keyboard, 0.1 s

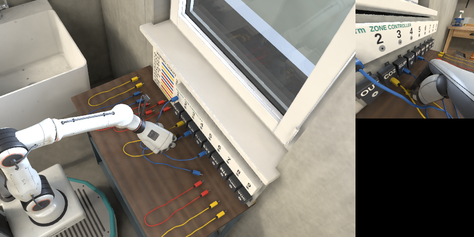R 50 1212 706, 35 84 42, 76 0 -65, 0, tips 21 56 177, 23 76 178, 9 61 102, -14 57 89, -30 56 79. Base. Camera 1248, 5 83 55, 100 -7 0

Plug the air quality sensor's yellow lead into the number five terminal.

> f4 thumb 0 -6 0 index -1 6 0 ring 0 0 1
